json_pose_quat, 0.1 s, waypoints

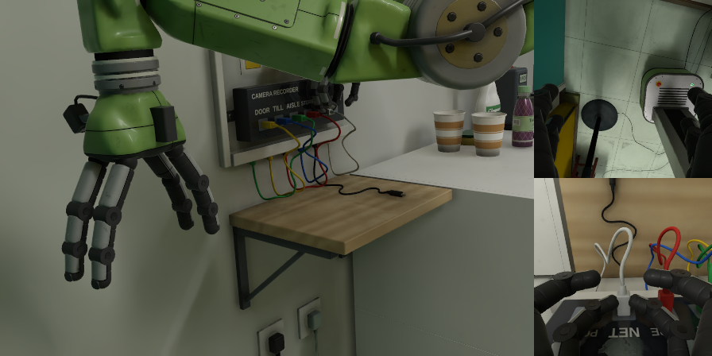R 582 -371 190, 0 0 -100, 17 99 0, 38, tips 18 -27 131, 18 27 131, -18 13 145, -18 -13 144. L 380 405 167, 0 0 -100, 0 -100 0, 126, tips 18 74 147, 18 -74 147, -18 -74 147, -18 74 147. Base. Camera -24 765 353, 56 -79 -24, -82 -56 -7
{"right": {"position": [0.582, -0.371, 0.190], "rotation": [0.002, -0.086, -0.996, -0.001], "gripper": 0.038, "thumb": [0.018, -0.027, 0.131], "index": [0.018, 0.027, 0.131], "middle": [-0.018, 0.013, 0.145], "ring": [-0.018, -0.013, 0.144]}, "left": {"position": [0.380, 0.405, 0.167], "rotation": [0.000, -1.000, 0.000, 0.000], "gripper": 0.126, "thumb": [0.018, 0.074, 0.147], "index": [0.018, -0.074, 0.147], "middle": [-0.018, -0.074, 0.147], "ring": [-0.018, 0.074, 0.147]}, "base": [0.000, 0.000, 0.000]}

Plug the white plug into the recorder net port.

{"right": {"position": [0.584, -0.372, 0.192], "rotation": [-0.001, -0.080, -0.997, 0.000], "middle": [-0.018, -0.005, 0.137], "ring": [-0.018, 0.005, 0.137]}, "left": {"position": [0.381, 0.405, 0.167]}, "base": [0.000, 0.000, 0.001]}
